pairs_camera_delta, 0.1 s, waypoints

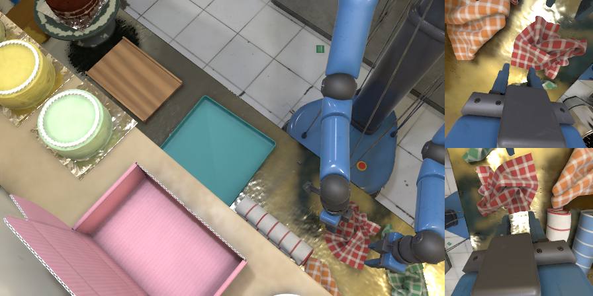R 337 222 1127, 25 53 81, -53 77 -34, 40. L 434 312 1090, -25 35 90, 38 -82 42, 40. Base. Camera 2078, -5 -33 -94

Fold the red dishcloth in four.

R: position x=+9 y=+12 z=+42 rotation rx=+3.6 ry=+1.8 rz=-5.4 grip=-6 | L: position x=-2 y=+21 z=+38 rotation rx=+5.9 ry=+4.7 rz=-2.5 grip=-6 | base forward=+0 left=+0 turn_left=+0.0
